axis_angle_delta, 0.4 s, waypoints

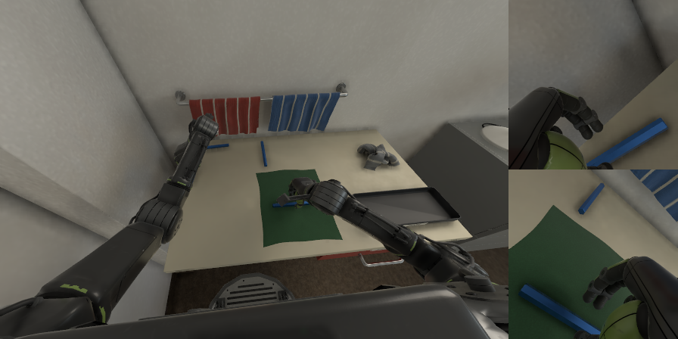R 387 -186 815, 1 0 -100, 100 -1 1, 31, tips 15 24 125, 24 70 125, 7 70 125, -10 40 66, -22 39 59. L 584 201 832, 0 0 -100, -16 -99 -1, 34, tips 15 -22 125, 24 -71 125, 7 -71 125, -10 -40 66, -21 -39 60. Base. Head -6 50. Camera 98 -9 1357, 63 -6 -77, -10 -100 0

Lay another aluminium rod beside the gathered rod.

right position: 3.2 0.7 3.1; rotation: -0.13 -0.06 0.99 10.9; gripper: 3.2; thumb: 0.0 0.0 0.0; index: 0.0 0.0 0.0; middle: 0.0 0.0 0.0; ring: 0.0 0.0 0.0; little: 0.0 0.1 -0.1
left position: 0.0 0.0 0.0; rotation: -0.95 0.31 0.07 0.1; gripper: 3.4; thumb: 0.0 0.0 0.0; index: 0.0 0.0 0.0; middle: 0.0 0.0 0.0; ring: 0.0 0.0 0.0; little: 0.0 -0.1 0.0
base: 0.0 0.0 0.0
head: 0.1 0.0
